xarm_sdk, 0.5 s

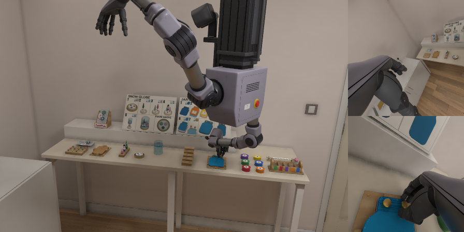R 345 -451 892, -1 -1 -100, 9 -100 1, 21, tips 15 29 124, 22 64 125, 5 65 125, -12 42 57, -28 40 52. L 293 484 1753, 0 0 -100, -100 0 0, 96, tips 15 12 123, 26 -105 124, 5 -106 125, -16 -106 122, -40 -102 103. Base. Camera -720 1244 1783, 64 -71 -29, -74 -67 2
right.set_servo_cartesian([344.9, -450.5, 892.4, 179.7, 0.7, 5.4])
right.set_gripper_position(183)
right.move_thumb(14.5, 29.0, 124.3)
right.move_index(22.0, 64.1, 125.4)
right.move_middle(5.0, 65.3, 125.1)
right.move_ring(-11.6, 41.6, 57.4)
right.move_little(-27.6, 39.5, 51.8)
left.set_servo_cartesian([293.1, 483.5, 1753.1, 180.0, 0.0, -90.0])
left.set_gripper_position(850)
left.move_thumb(15.0, 12.0, 123.1)
left.move_index(25.9, -105.4, 124.4)
left.move_middle(5.0, -106.2, 125.3)
left.move_ring(-16.1, -106.4, 121.7)
left.move_little(-39.7, -102.0, 103.2)
base.move(0.0, 0.0, 0.0)

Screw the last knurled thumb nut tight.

right.set_servo_cartesian([344.7, -450.6, 891.5, 180.0, 0.3, 7.9])
right.set_gripper_position(201)
right.move_thumb(14.6, 27.1, 123.8)
right.move_index(22.6, 66.4, 125.0)
right.move_middle(5.0, 66.0, 125.2)
right.move_ring(-11.4, 40.2, 65.7)
right.move_little(-27.4, 37.9, 59.0)
base.move(-0.2, 0.0, 0.0)
